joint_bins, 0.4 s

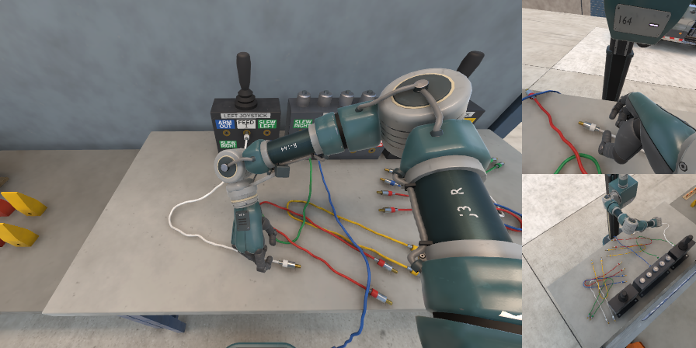R joints 103 13 -119 102 -43 87 95, 321 -28 50, -9 -46 -88, -98 22 -1, 12, tips 17 28 106, 17 66 108, 6 43 74, -10 40 66, -22 39 60. Torso joints 661. Base. Head 0 47. Camera 134 -2 521, 68 0 -73, 0 -100 0

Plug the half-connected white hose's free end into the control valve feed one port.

127 134 124 134 124 125 127 34 128 128 128 128 128 128 128 128 128 128 128 128 128 128 128 128 128 128 128 128 128
